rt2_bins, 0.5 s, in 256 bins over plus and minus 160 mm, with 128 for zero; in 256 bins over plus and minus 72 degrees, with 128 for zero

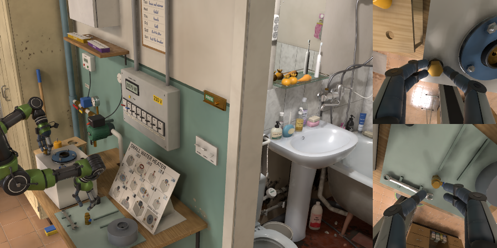R 457 -207 108, 0 0 -100, 37 -93 0, 32, tips 0 -25 146, 12 24 146, -12 24 147. L 516 203 226, -1 0 -100, -5 -100 0, 28, tips 0 25 145, 12 -21 146, -12 -20 145. Base. Camera -408 -1610 1207, 68 62 -40, 67 -74 1

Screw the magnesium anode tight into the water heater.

0 128 128 128 128 128 128 190 128 128 128 128 128 128 128 128 128 127 128 128 128 128 222 207 128 126 128 128 130 129 128 129 129 128 128 128
